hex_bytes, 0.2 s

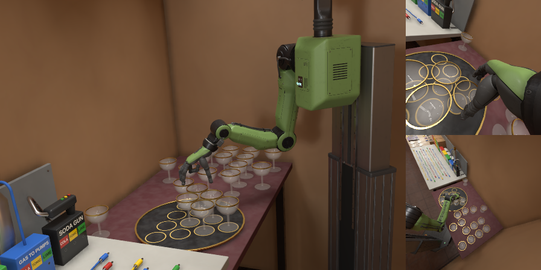R -72 635 1570, -1 99 -11, -100 -1 3, 92, tips 15 -7 124, 24 100 125, 6 100 125, -10 40 66. Base. Camera 774, -2 28 96, 100 8 0

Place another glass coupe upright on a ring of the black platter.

76E8556D37F27E18BE06A800800800800800800800800800800800800800800800
